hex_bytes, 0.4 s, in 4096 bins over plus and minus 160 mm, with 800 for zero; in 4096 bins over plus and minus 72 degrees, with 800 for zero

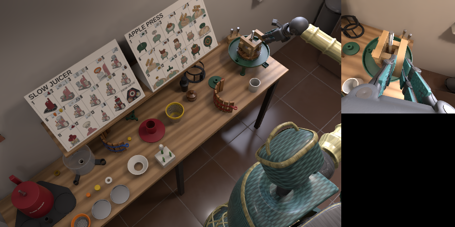R 461 1317 1218, -39 80 46, 76 0 65, 19. Base. Camera 2323, -5 87 50, 100 5 0

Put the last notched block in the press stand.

89D7B49448077F8803EEF7FF8007FF
